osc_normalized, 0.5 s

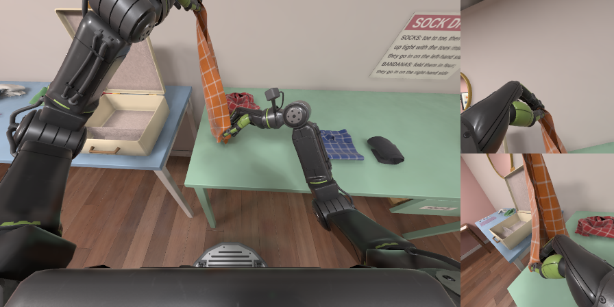R 469 16 360, -30 75 -59, 93 37 1, 0, tips 14 42 125, 21 51 126, 5 50 125, -12 46 122, -28 49 110. L 611 84 651, 76 -35 -55, -62 -12 -78, 0, tips 17 -41 125, 22 -53 127, 7 -47 125, -13 -47 121, -28 -49 110. Base. Head 0 52. Camera 99 0 720, 61 0 -79, 0 -100 0

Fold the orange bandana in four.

[-0.181, 0.053, 0.317, 0.076, 0.024, -0.073, 1.00, 0.000, 0.000, 0.000, 0.000, 0.000, 0.000, 0.000, 0.000, 0.000, 0.000, 0.000, 0.000, 0.000, 0.000, 0.000, 0.248, 0.118, -0.002, -0.284, 0.231, 0.149, 1.00, 0.000, 0.000, 0.000, 0.000, 0.000, 0.000, 0.000, 0.000, 0.000, 0.000, 0.000, 0.000, 0.000, 0.000, 0.000, 0.000, 0.000, 0.000, 0.000, 0.000]
